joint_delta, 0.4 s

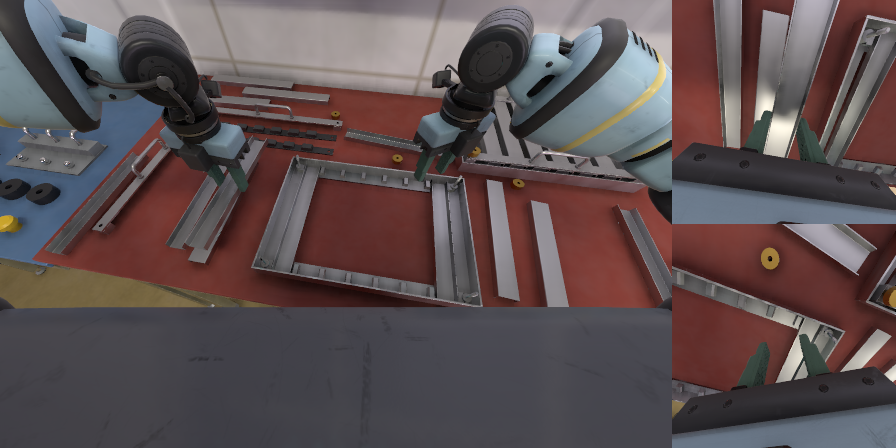R joints 108 40 -72 103 85 -102 38, 511 -193 79, 1 1 -100, 40 -92 0, 43. L joints 142 42 -115 111 -78 76 49, 480 205 79, 1 1 -100, -24 -97 -1, 35. Torso joints 383. Base. Head 0 60. Camera 189 0 419, 50 0 -87, 0 -100 0

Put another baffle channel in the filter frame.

R522430486356479508258500 L488367528489520475635491 E500500
